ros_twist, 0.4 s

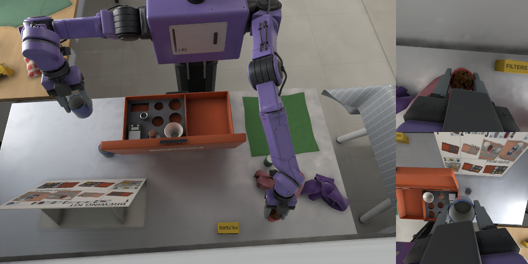R 385 -388 402, 24 5 -97, 20 -98 0, 55. L 724 229 93, 41 -6 -91, -13 -99 1, 50. Base. Camera 817 -49 1111, -40 2 -92, 8 100 -1

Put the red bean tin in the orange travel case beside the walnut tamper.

right_twist: {linear: {x: 0.000, y: 0.000, z: 0.000}, angular: {x: 0.00, y: 0.00, z: 0.00}}
right_gripper: {position: 0.050}
left_twist: {linear: {x: -0.124, y: 0.011, z: 0.062}, angular: {x: 0.01, y: 0.00, z: -0.52}}
left_gripper: {position: 0.045}
cmd_vel: {linear: {x: 0.000, y: 0.000}, angular: {z: 0.000}}
